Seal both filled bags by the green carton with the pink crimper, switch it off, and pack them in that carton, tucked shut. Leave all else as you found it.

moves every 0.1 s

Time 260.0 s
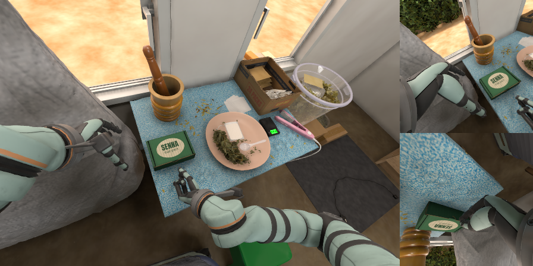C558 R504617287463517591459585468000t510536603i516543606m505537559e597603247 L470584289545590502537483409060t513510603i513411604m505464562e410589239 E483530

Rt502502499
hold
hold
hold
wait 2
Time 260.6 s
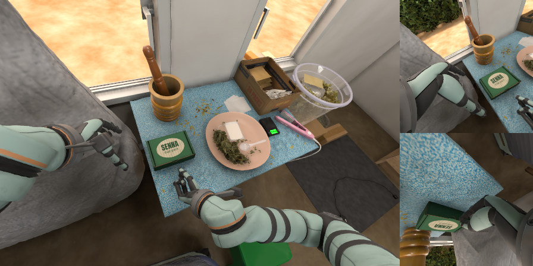C558 R504617287463517591459585468000t511535603i516543606m505537559e597603247 L470584289545590502537483409060t513510603i513411604m505464562e410589239 E483530

hold
hold
hold
hold
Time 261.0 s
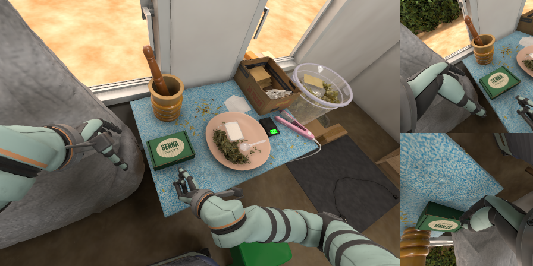C558 R504617287463517591459585468000t511535603i516543606m505537559e597603247 L470584289545590502537483409060t513510603i513411604m505464562e410589239 E483530

hold
hold
hold
hold
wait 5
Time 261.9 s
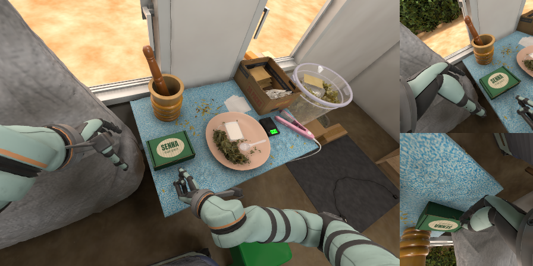C558 R504617287463517591459585468000t511535603i516543606m505537559e597603247 L470584289545590502537483409060t513510603i513411604m505464562e410589239 E483530

hold
hold
hold
hold
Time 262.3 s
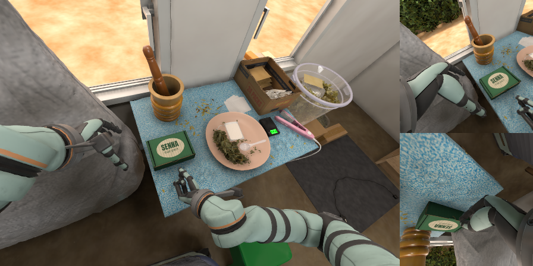C558 R504617287463517591459585468000t511535603i516543606m505537559e597603247 L470584289545590502537483409060t513510603i513411604m505464562e410589239 E483530

hold
hold
hold
hold
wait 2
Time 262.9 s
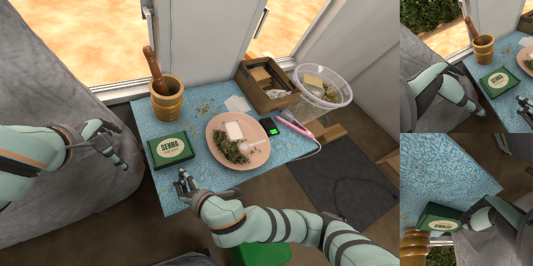C558 R504617287463517591459585468000t511535603i516543606m505537559e597603247 L470584289545590502537483409060t513510603i513411604m505464562e410589239 E483530

hold
hold
hold
Rt502503500
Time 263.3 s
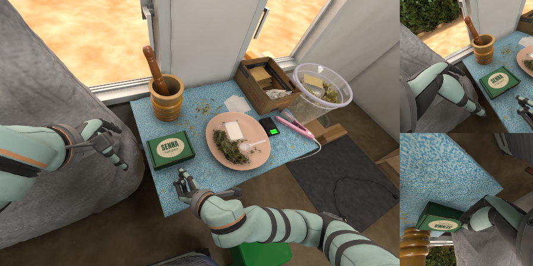C558 R504617287463517591459585468000t511535603i516543606m505537559e597603247 L470584289545590502537483409060t513510603i513411604m505464562e410589239 E483530

hold
hold
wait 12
R509494505494501503500
R517490511488502507500
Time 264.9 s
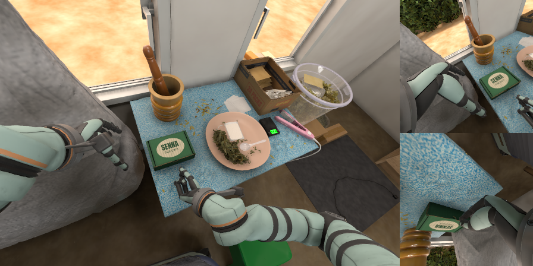C558 R505616287463518591458584466000t511536604i516543606m505537559e599601248 L470584289545589502537483409060t513510603i513411604m505464562e410589239 E483530

R520488513487503509500t501502499
R520486513486504509500
R520484513486505508500t501494501i499505501e523474511
R520481513486505507500t501480501i498519502m500500502e522472510
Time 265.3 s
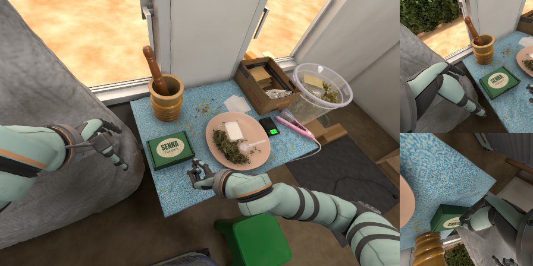C558 R514612293465533588446569452000t510535603i516543606m505537559e611590253 L470584289545590502537483409060t513510603i513411604m505464562e410589239 E483530

R521479512485506506500t501472501i499527501m500500504
R521477511485507505500t501477499i499524499
R520476511486506505500t501487499i499513498
R520476512486506505500
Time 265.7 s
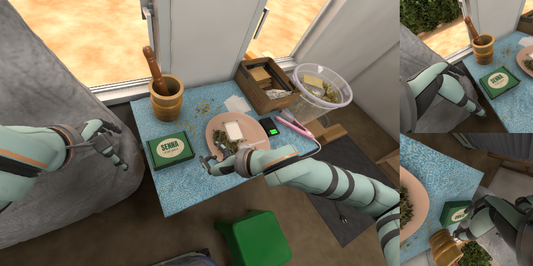C558 R524602299469551580434550443032t512509604i514571606m505537562e620574257 L470584289545590502537483409060t513510603i513411604m505464562e410589239 E483530

R521476512485507505500
R521475511485507505500i499500500e514465500
R520475511485506505500
R519478511486506504500t500501500
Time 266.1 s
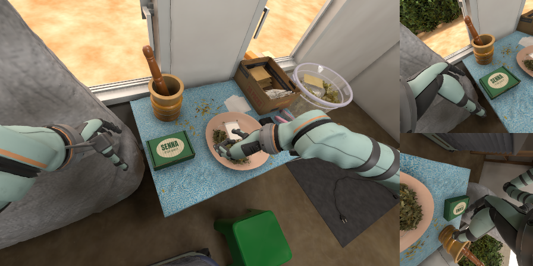C558 R534592304472566570425531441035t512507604i513572606m505537562e627556257 L470584289545590502537483409060t513510603i513411604m505464562e410589239 E483530

R512486506492504503500i500499500
R503494501
hold
hold
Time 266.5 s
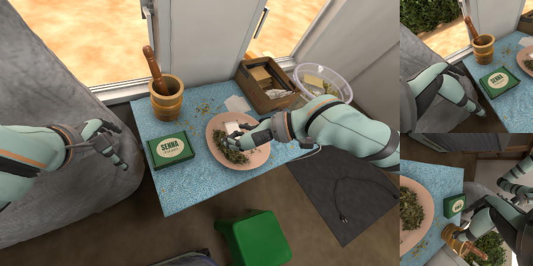C558 R537589305473570566422524442034t512507604i513571606m505537562e628552256 L470584289545590502537483409060t513510603i513411604m505464562e410589239 E483530

hold
hold
hold
hold
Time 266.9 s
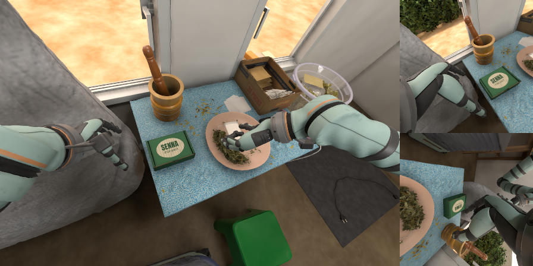C558 R537589305473570566422524442034t512507604i513571606m505537562e628552256 L470584289544590502537483409060t513510603i513411604m505464562e410589239 E483530

hold
hold
hold
hold
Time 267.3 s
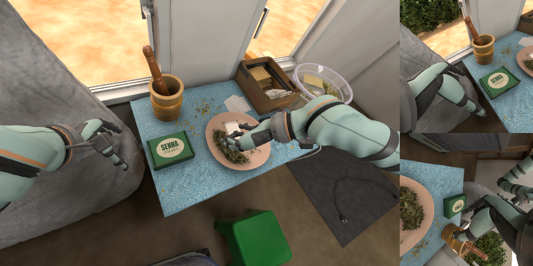C558 R537589305473570566422524442034t512507604i513571606m505537562e628552256 L470584289544590502537483409060t513510603i513411604m505464562e410589239 E483530

hold
hold
hold
hold
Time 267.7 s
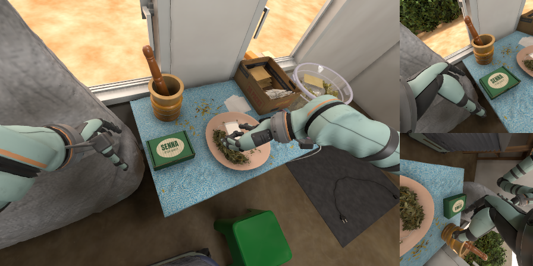C558 R537589305473570566422524442034t512507604i513571606m505537562e628552256 L470584289544590502537483409060t513510603i513411604m505464562e410589239 E483530

hold
hold
hold
hold
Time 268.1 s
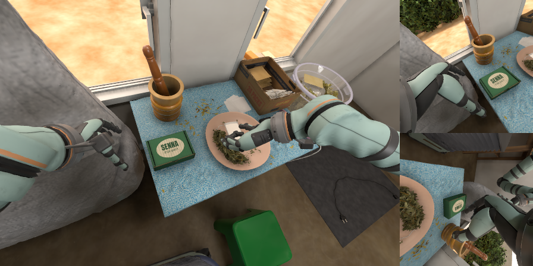C558 R537589305473570566422524442034t512507604i513571606m505537562e628552256 L470584289544590502537483409060t513510603i513411604m505464562e410589239 E483530

done
